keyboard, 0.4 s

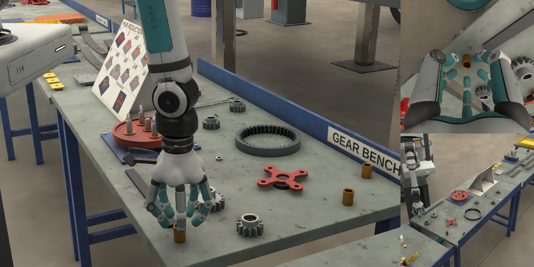R -49 532 898, 0 100 0, 92 0 39, 46, tips 0 -31 147, 29 -10 146, 18 25 146, -18 25 147, -30 -10 147. Base. Camera 584, -1 37 93, 100 2 0

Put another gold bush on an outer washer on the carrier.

> a1 f5 x1 thumb 0 2 0 ring 1 -1 0 little 2 1 1
